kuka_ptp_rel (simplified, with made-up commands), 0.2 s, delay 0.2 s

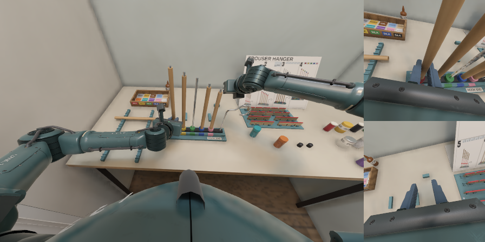R joints 92 45 -97 100 48 -59 -114, 627 -199 967, 74 3 -67, 4 -100 0, 35. L joints 59 35 -88 118 -2 -74 84, 512 59 879, 88 -17 -45, -19 -98 0, 15. Torso joints 353. Base. Head 3 46. Camera 110 4 1283, 70 3 -72, 5 -100 0

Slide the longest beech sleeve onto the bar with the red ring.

R: PTP_REL {A1 0.00, A2 -0.02, A3 0.00, A4 -0.05, A5 0.02, A6 0.01, A7 -0.03}
L: GRIP(0.0)
